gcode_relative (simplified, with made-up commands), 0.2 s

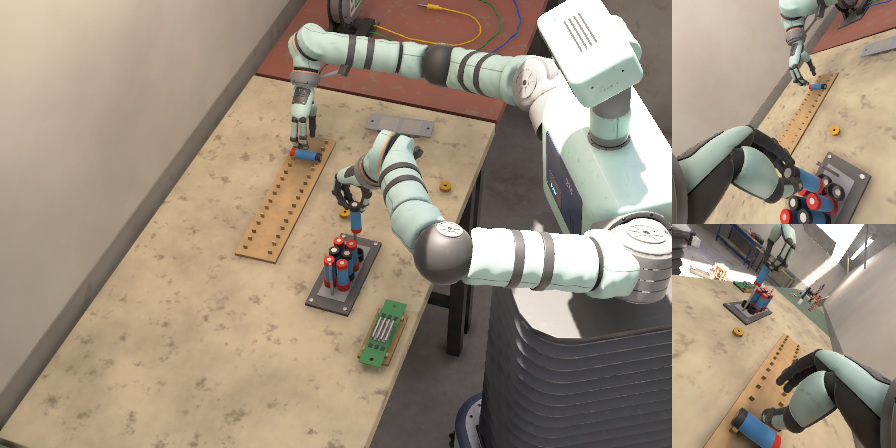R 501 -457 82, -6 13 -99, 52 85 8, 32, tips 13 17 105, 18 61 106, 3 62 106. L 447 -153 164, -2 2 -100, -71 70 2, 14, tips 13 -25 105, 18 -52 105, 4 -52 106. Base. Camera 624 1115 1422, -8 -70 -71, -99 15 -5

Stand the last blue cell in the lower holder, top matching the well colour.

T1 G91 G1 X4.3 Y-13.3 Z-21.3 A-5.1 B-2.6 C3.0 S32.2
T2 G91 G1 X0.4 Y0.0 Z-0.1 A0.0 B0.0 C0.0 S0.5
